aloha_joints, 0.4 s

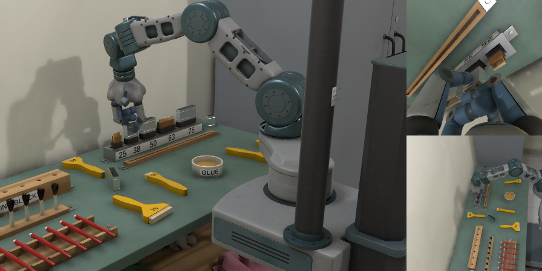R joints 41 -57 44 71 27 59 -10, 684 -71 85, 12 -21 -97, 99 3 12, 12, tips 0 -16 157, -15 0 128, 0 15 160, 23 0 97. Torso joints 567. Base. Camera -534 1012 615, 62 -72 -33, -75 -66 2
[0.722, -0.993, 0.769, 1.234, 0.479, 1.026, -0.172, 0.08, 0.000, -0.016, 0.157, -0.015, 0.000, 0.128, 0.000, 0.015, 0.160, 0.023, 0.000, 0.097, 0.567, 0.000, 0.000, 0.000]

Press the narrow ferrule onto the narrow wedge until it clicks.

[0.722, -0.993, 0.770, 1.234, 0.478, 1.025, -0.171, 0.22, 0.000, -0.030, 0.156, -0.018, 0.000, 0.125, 0.000, 0.027, 0.159, 0.024, 0.000, 0.098, 0.567, 0.000, 0.000, 0.000]
